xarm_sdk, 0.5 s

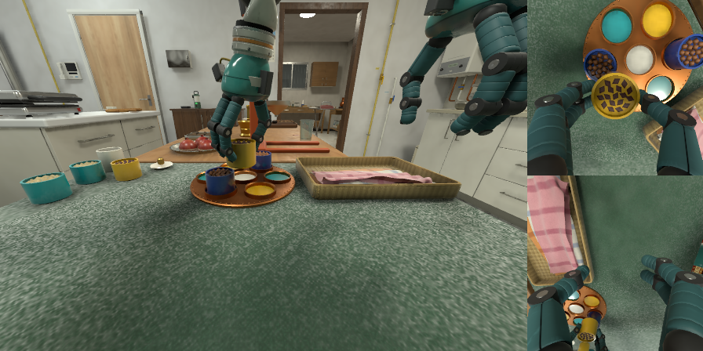R 424 -217 168, 0 0 -100, -100 -1 0, 71, tips 0 -45 145, 12 44 146, -12 44 147. L 523 41 104, 15 16 -98, 75 -66 0, 50, tips 0 35 145, 12 -33 147, -12 -32 147. Base. Head 0 22. Camera 190 0 182, 93 0 -38, 0 -100 0
right.set_servo_cartesian([423.9, -217.1, 167.9, -179.8, -0.3, -89.7])
right.set_gripper_position(481)
right.move_thumb(0.0, -44.8, 145.4)
right.move_index(11.5, 43.6, 146.4)
right.move_middle(-11.5, 43.7, 146.5)
left.set_servo_cartesian([523.1, 41.0, 104.0, 179.8, -12.6, 49.0])
left.set_gripper_position(340)
left.move_thumb(0.0, 35.1, 145.3)
left.move_index(11.5, -33.0, 146.7)
left.move_middle(-11.5, -31.8, 146.7)
base.move(0.0, 0.0, 0.0)
head.move(-0.1, 22.0)

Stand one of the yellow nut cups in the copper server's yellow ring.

right.set_gripper_position(484)
right.move_thumb(0.0, -45.1, 145.4)
right.move_index(11.5, 43.9, 146.4)
right.move_middle(-11.5, 44.0, 146.5)
left.set_servo_cartesian([525.2, 4.7, 77.4, 179.4, -13.0, 49.6])
left.set_gripper_position(238)
left.move_thumb(0.0, 24.2, 143.4)
left.move_index(11.5, -24.1, 144.9)
left.move_middle(-11.5, -23.3, 145.4)
base.move(0.0, -0.1, 0.0)
head.move(0.0, 21.9)
